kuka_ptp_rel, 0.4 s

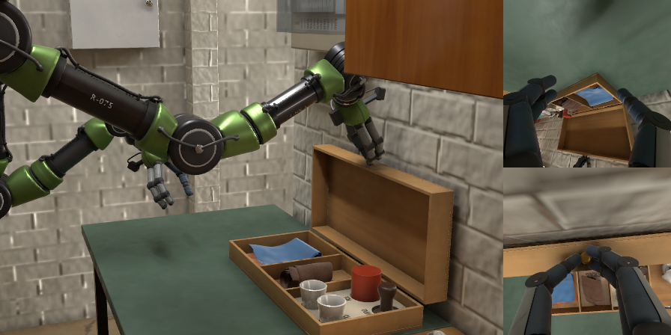R joints 0 53 66 40 -91 91, 827 -149 289, 46 0 -89, 0 -100 0, 7, tips 0 -17 145, 12 7 147, -12 8 147. L joints -9 -11 137 -17 -81 -120, 472 153 156, 35 -35 -87, 70 71 -1, 89, tips 0 54 145, 12 -52 147, -12 -53 147. Torso joints 612. Base. Camera 91 -1365 586, 34 91 -23, 94 -35 0

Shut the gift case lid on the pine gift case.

R: PTP_REL {A1 0.00, A2 -1.24, A3 2.49, A4 -0.06, A5 -0.79, A6 0.61}
R: GRIP(0.0)
R: SET_thumb({thumb_x 0.0, thumb_y 2.0, thumb_z -0.9})
R: SET_index({index_x 0.0, index_y -3.8, index_z -1.1})
R: SET_middle({middle_x 0.0, middle_y -2.9, middle_z -2.3})
L: PTP_REL {A1 -0.02, A2 -0.06, A3 0.07, A4 -0.02, A5 0.00, A6 0.01}
L: GRIP(89.9)
